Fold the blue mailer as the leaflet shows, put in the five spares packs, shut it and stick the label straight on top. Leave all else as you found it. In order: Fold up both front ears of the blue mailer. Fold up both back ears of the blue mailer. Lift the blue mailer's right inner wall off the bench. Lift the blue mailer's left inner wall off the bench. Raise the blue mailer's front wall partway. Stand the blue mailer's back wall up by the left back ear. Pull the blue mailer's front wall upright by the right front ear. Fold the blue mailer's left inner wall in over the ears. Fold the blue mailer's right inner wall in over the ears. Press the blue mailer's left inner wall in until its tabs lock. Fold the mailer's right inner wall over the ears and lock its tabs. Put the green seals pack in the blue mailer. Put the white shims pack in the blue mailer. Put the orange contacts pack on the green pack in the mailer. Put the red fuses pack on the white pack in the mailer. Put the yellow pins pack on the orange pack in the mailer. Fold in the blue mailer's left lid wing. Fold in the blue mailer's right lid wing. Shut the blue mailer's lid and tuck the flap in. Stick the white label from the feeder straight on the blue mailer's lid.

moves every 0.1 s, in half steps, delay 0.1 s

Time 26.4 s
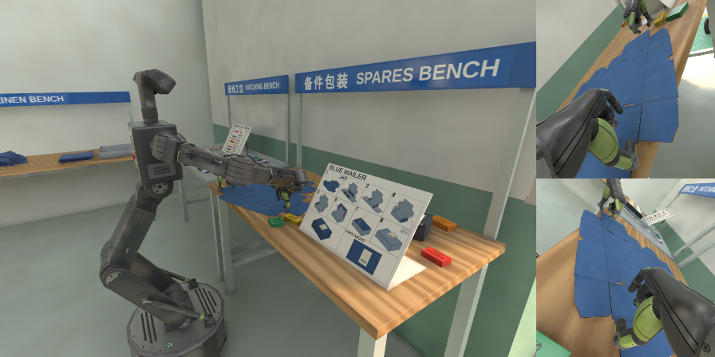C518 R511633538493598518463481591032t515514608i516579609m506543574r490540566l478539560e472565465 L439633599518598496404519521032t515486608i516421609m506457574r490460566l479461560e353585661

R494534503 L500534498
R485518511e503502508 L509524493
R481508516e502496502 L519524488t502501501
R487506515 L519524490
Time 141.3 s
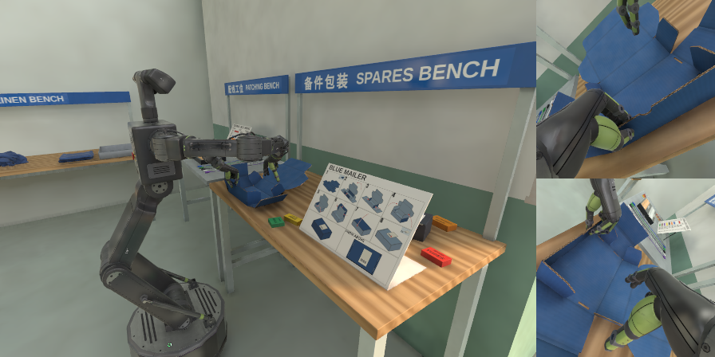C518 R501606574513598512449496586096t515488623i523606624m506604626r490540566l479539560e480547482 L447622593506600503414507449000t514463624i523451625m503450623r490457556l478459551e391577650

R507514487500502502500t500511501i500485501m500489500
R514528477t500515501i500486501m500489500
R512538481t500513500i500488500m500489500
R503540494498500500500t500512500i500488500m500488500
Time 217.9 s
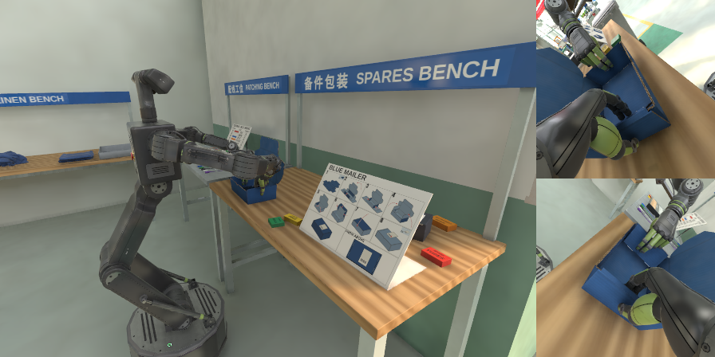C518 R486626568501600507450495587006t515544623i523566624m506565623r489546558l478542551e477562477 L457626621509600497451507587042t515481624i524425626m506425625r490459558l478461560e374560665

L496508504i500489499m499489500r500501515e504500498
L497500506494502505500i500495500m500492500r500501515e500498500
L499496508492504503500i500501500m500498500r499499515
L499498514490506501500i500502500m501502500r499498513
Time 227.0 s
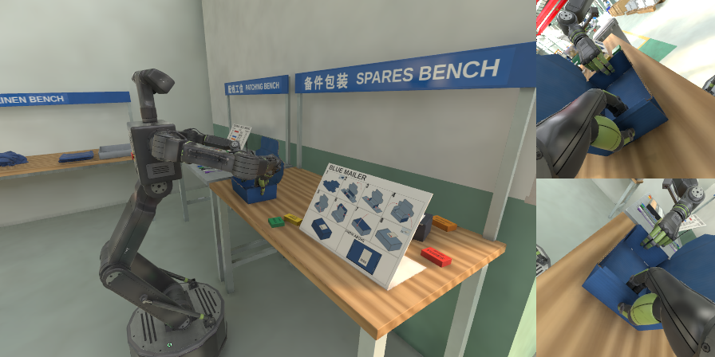C518 R487626569503600508449495586003t516545623i523564624m506563623r489546558l478542551e477562478 L456624626508599488459515590014t515462623i523433624m506433623r489455559l478459553e374563664

Lt503471486i499506499m500504499
Lt503470485m500504499l500500499
Lt503470484i500506498
hold
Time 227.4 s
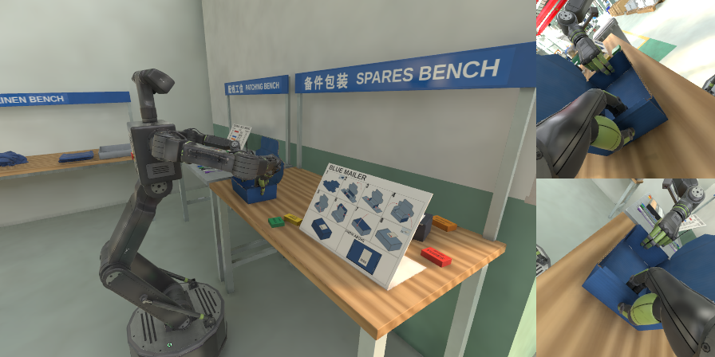C518 R487626569503600508449495586003t516545623i523564624m506563623r489546558l478542551e477562478 L456624626508599488459514590011t515462623i522435624m506435623r489454559l478459552e374563664

Lt503470484
Li500504499r501501499
hold
L500514500498496504500
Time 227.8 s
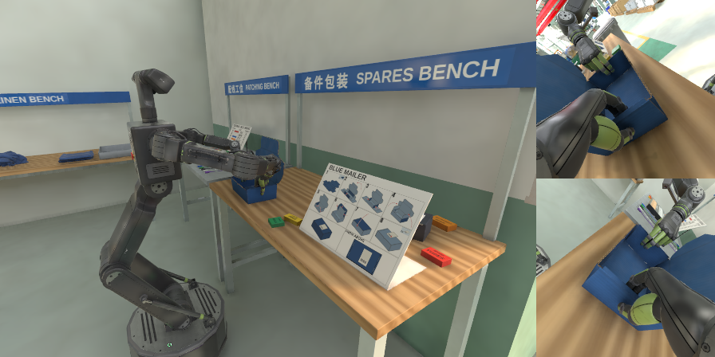C518 R487626569503600508450495586003t516545623i523564624m506563623r489546558l478542551e477562478 L456624626508599488459514590010t515461623i523436623m506435623r489454560l478459552e374563664

L500518502499496506500
L500520502499496508500
L500524504501496508500
L502528504501498508500t504473486i499505498m500505497
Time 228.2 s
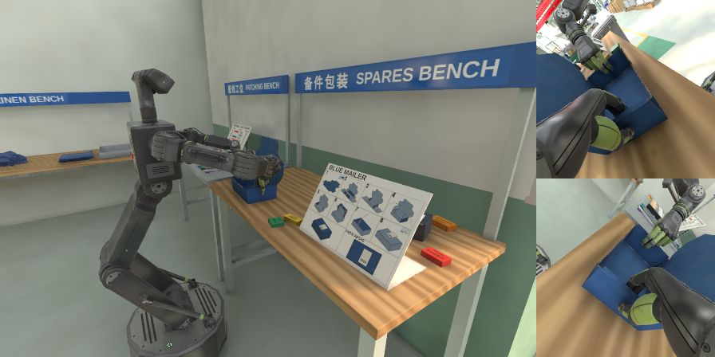C518 R487626569503600508450495586003t516545623i523564624m506563623r489546558l478542551e477563478 L456624626508599492458511590009t516460623i523436623m506436623r490454560l478459551e374562664

L501530506501498508500
L501530506499496508500
hold
hold
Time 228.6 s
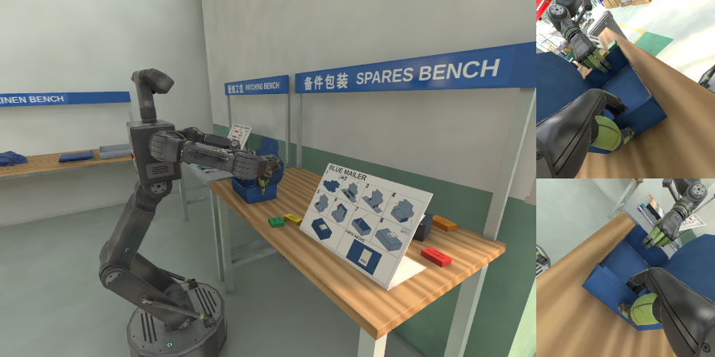C518 R487626569503600508450495586003t516545623i523565624m506563623r489546558l478542551e477563478 L457625626508600494459508591006t516460623i523438622m506438621r490454560l478459551e375561664

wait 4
R498530498 L499534506
R498536498 L497540506
R498540496 L498546504
R500544496 L496550504
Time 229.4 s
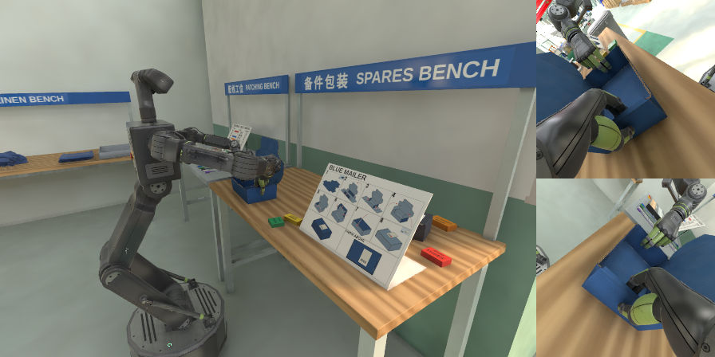C518 R487626569504600509450494586003t516545623i524564624m506563623r489546558l478542551e477563478 L457625626509599495459508591006t516460623i523439622m506438621r490454560l478459551e375562664

R500546496 L496552504
R506504504500500502500 L506504504500500502500
hold
Lt502472487i499507499m499507499
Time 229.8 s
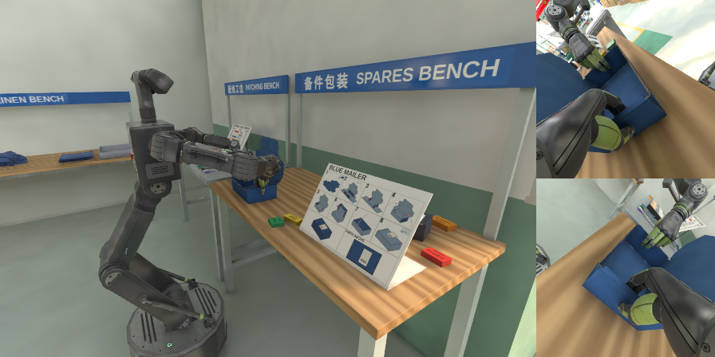C518 R488626570504600509449494586004t516545623i524565624m506563623r489545558l478542551e477563478 L458625627510599496460507591005t517458622i523438623m506438621r490454559l478459551e375561664

Lt502473487m499507498
Li499507498
Rt501514494i499495499m500496499 Lt501486494i500503499m500503499
Rt501500500i500499500m500499500r499500500 Lt500500499i500500499m501500499r500500501
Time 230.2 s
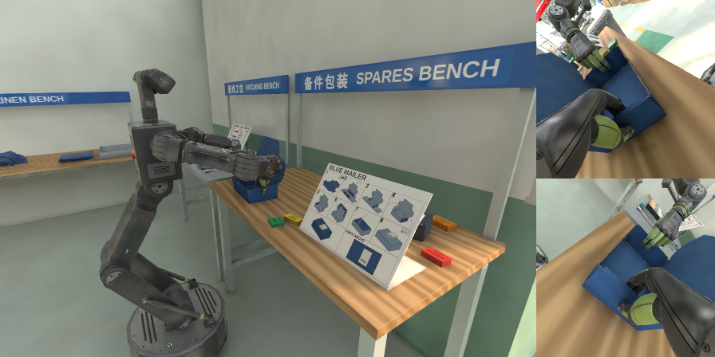C518 R488626570504600509450494586004t516545623i523565624m506564623r489545558l478542551e477563477 L458625627509599495459508591004t516458623i523438623m506438622r490454559l478459551e375561664

Rt500498500i500502500m500502500r500500501 Lt500502500i500498500m501498500r500500501
Rt500496500i500504500m500504500r501500500 Lt501504499i500496500m500496500r500500501
Rt500484500i500511500m500511500r501498502l500499501 Li500496500m500496500
R496504498498500500500t499479500i500511501m500510501r500498503l500498505 Li500498500m500498500
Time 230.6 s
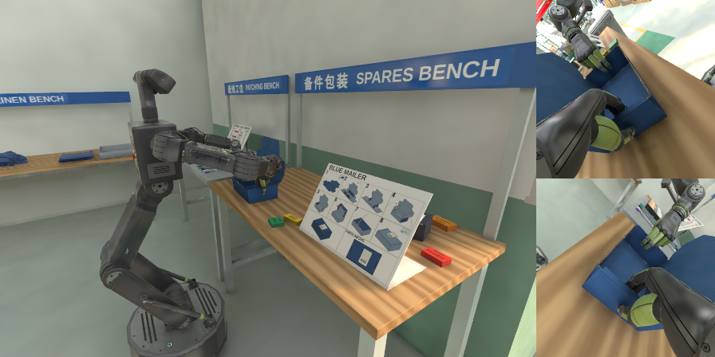C518 R488626570503599509450494586015t516539623i523570624m506569623r490545558l478541551e477563477 L458625627509599495459509591012t517462622i523435623m506435622r490454559l478459551e374562664

Rt499483501i500505501m500505502r500497506l500499504 Lt500501500i500502500m500502500
Rt499492501i500498501m501497502r500498506l500499503 Li500505500m500504500
Ri500494501m501496501r501496508l501499504
Rr500497508l501499504
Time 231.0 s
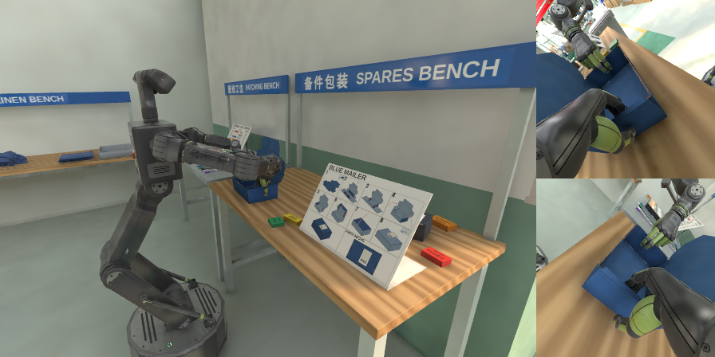C518 R488626570504599509450494586035t515522624i523573625m506571626r490541563l478539556e477563477 L458625627509599494458509590010t517463622i523438623m506437622r490454559l478459551e374562664

Rr500498508l501500504
hold
Rr500501506 Li500502499
R496510502
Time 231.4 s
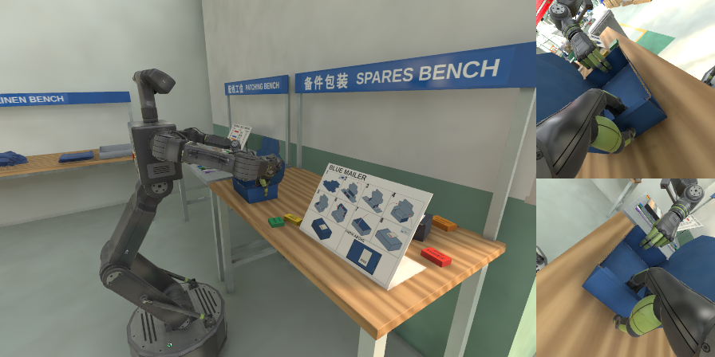C518 R488626569504599510450494586033t515522624i523571626m507571625r490538567l479539560e477563477 L458625627509599494458509591010t517463622i523438623m506438622r490454559l478459551e374562664

Lm500501499
hold
hold
R494504503t500495500i500505500m500505500r499502504 L498500498t499517501i500491501m500490501r500501501l500501501
R493500507r499503504 L498494496t498522502i500486502m500486503r500503504l501503503
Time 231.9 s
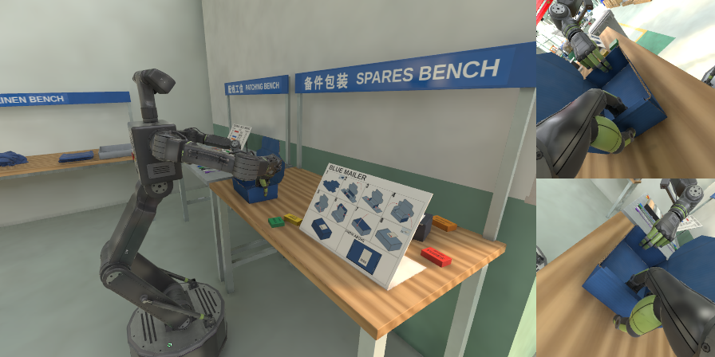C518 R488626569504599510450493586033t515522624i523571626m507571625r490538568l479539560e477563477 L458625627509599494458509590010t517464622i523438623m506438622r490454559l478459551e375562664

R493498507 L498492496t498518501i501484502m499485503r500505507l501502505
R494496505r500502502 Lt499507501i501488501m500494502l501501503
Rr500502501 Lr500502502l500500502
Rr500502500 Li500498500r500502503l500500502
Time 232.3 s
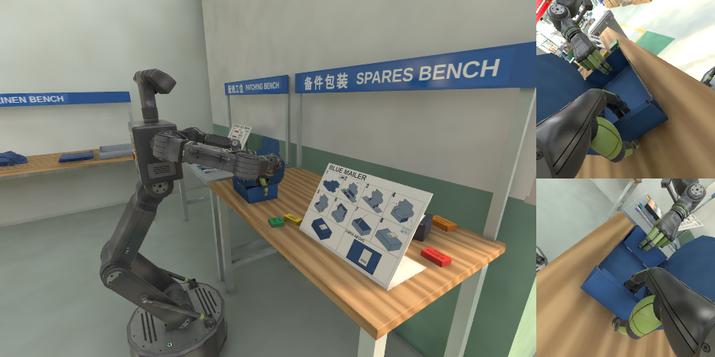C518 R488625570504600509450494586043t515518624i523575626m507576625r490540571l479539560e477562478 L458624626508600494459509591046t515483624i524421625m506422625r490459565l479461556e375561664

Rr500502499 Li500504500
Rr500502499 Lm500502501
Rr500502498 L498500500l501500502
Rr500501498 Li500502500
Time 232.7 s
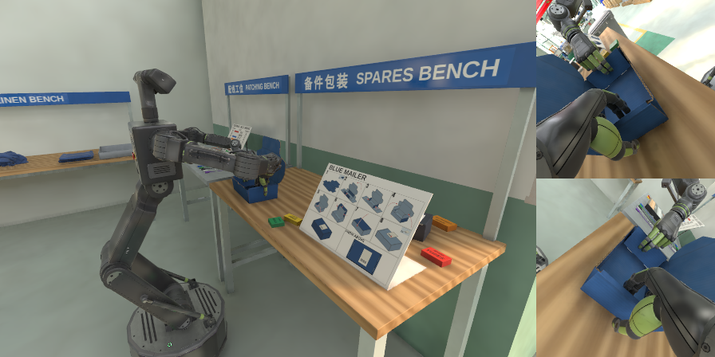C518 R488625571503600509450494586043t515518624i523576626m507576625r490542569l479539560e477562478 L458623626508599495459509591045t515483625i524422625m506423626r490461567l478461558e375561664

Ri500500499r500500498
Rr500499499 Lm500502499l500500501
Rr500498500
Rr500498500 Li500501500r500499501
